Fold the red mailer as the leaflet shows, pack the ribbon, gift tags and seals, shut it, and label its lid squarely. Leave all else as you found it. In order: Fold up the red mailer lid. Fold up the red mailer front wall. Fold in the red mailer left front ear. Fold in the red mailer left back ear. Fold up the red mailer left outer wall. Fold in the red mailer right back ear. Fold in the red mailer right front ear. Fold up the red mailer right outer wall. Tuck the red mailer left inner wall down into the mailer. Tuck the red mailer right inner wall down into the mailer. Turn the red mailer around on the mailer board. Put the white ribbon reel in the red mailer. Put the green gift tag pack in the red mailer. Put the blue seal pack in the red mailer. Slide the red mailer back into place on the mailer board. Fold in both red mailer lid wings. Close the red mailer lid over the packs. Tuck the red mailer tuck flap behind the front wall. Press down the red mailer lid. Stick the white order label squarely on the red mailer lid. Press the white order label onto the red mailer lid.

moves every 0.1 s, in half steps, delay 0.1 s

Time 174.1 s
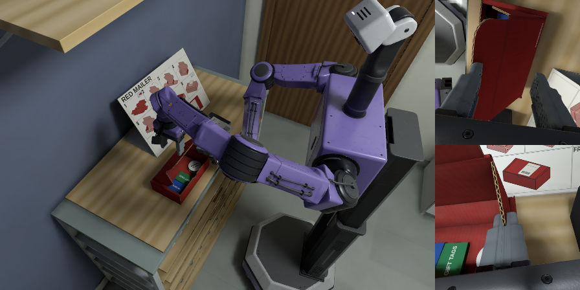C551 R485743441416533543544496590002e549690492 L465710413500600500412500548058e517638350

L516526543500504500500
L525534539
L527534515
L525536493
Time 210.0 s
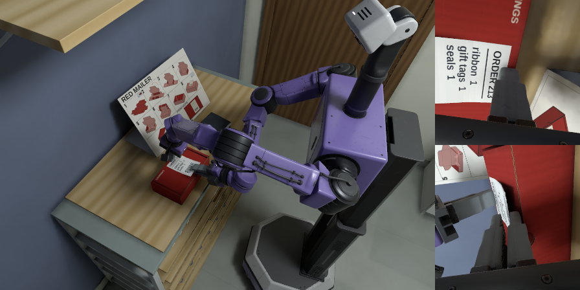C551 R485747418417533544529594484008e550704471 L458750432481598510414479546000e513654370

R531554485e521544484
R502560499e527554493 L501510498
R484550509 L507510496
R482528511 L522510488
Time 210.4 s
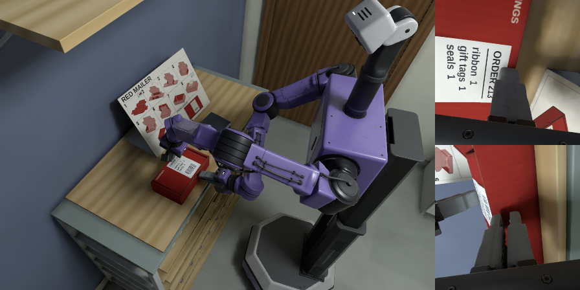C551 R488755416417534545530594484009e553711469 L458750432481598510414479546000e513653370

L538510479
R495504504 L554512471
L563512466
L569512463
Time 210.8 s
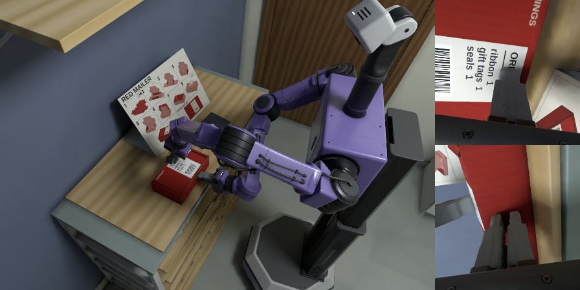C551 R487757417417534545530594484009e554712469 L463750430480597511414478546000e514649368

L570512462e515458479
L569512463e514464482
L563512466
L552512471
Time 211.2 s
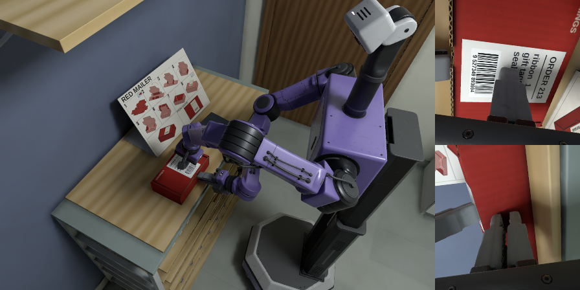C551 R487757417417534545530594484008e554712469 L475750423480597511414477546000e518640364

L539510477
L527506484
R498500501 L516500489
R503500497 L509484495
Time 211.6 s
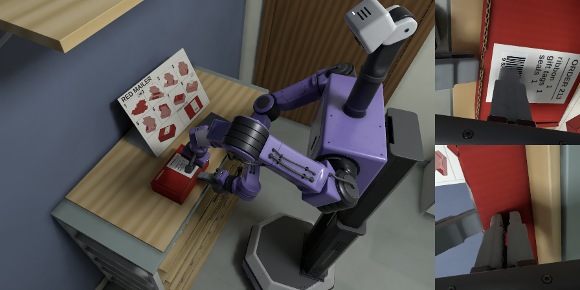C551 R487757417417534545530594484009e554712469 L480750421481598510414478546000e519637364

R511500493 L503470497
L500468500
hold
hold
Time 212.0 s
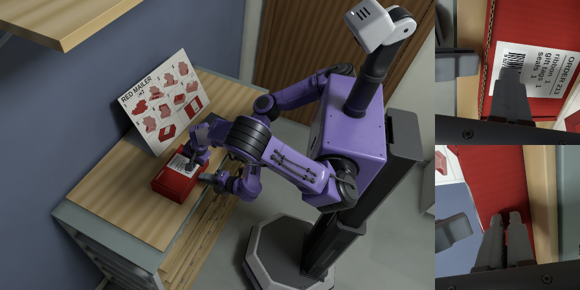C551 R488757416417534545530594484009e554712469 L480746420482598510414479546000e520635362

hold
hold
hold
R513472509 L497474480
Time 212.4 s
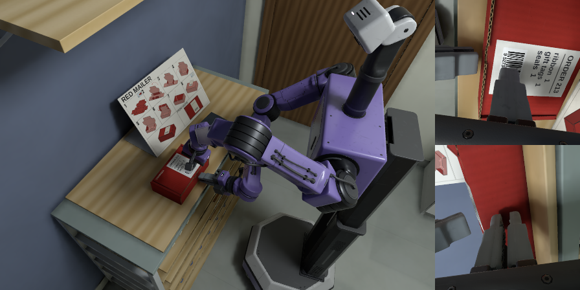C551 R488757416417534545530594484009e554712469 L480746420482598510414479546000e520635362

R525446522 L490450457
R540424547 L475438422
R552424569500500500540 L461448397500500500540
R559426588500502500540 L450460379500500500540e511498387
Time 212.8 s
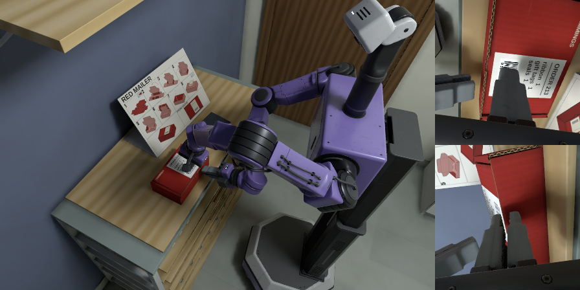C551 R494747422417534544530594484030e550704478 L477737410481598510414479546003e522630350

R561430595500502500540 L446468372498500501540e512508385
R562432599500502500532 L446470370498500501540e516514390
R563436595 L447470374498500501537
R556444582 L455474390
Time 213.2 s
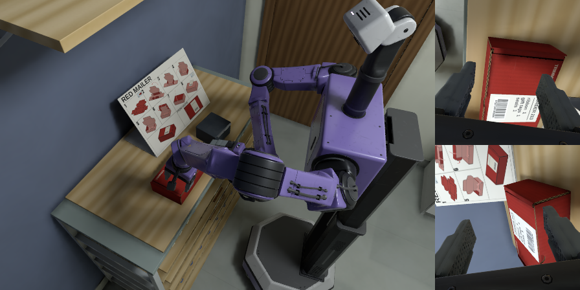C551 R505735438417534543530594484081e550690494 L467732388481598510414479546080e525632330

R543456565 L466480414
R526474541 L478488448
R512488522 L487494475
hold
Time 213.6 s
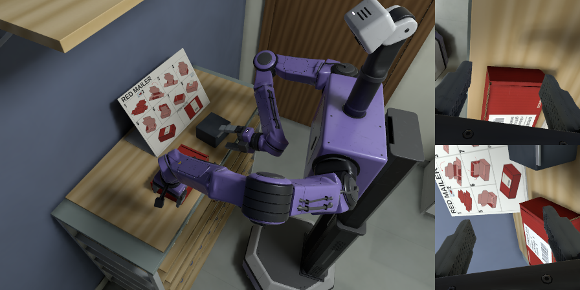C551 R511729446417534544530594484081e552683502 L462729376481598510414479546080e527634323

hold
hold
R500500500
hold
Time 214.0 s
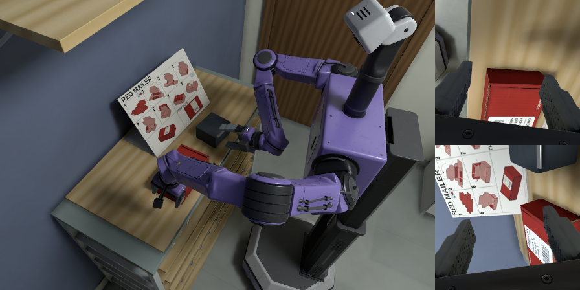C551 R511729447417534544530594484081e552682501 L462729376481598509414479546080e527634323

hold
hold
hold
hold
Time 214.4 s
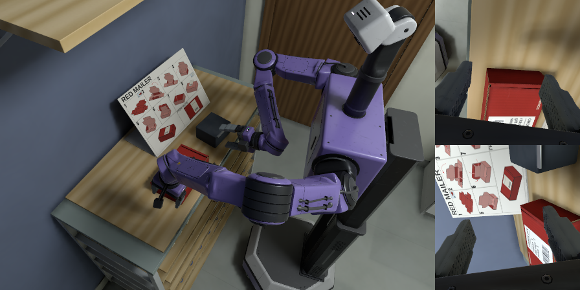C551 R511729447417534544530594484081e552682501 L462729376481598509414479546080e527634323

hold
hold
hold
hold
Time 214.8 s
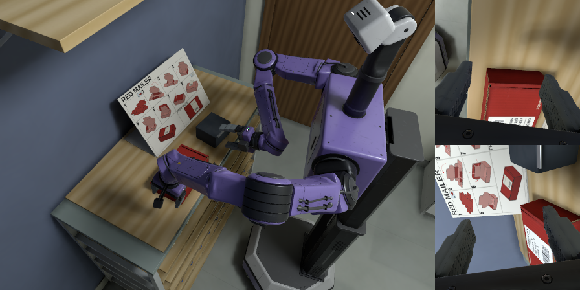C551 R511729447417534544530594484081e552682501 L462729376481598509414479546080e527634323

done
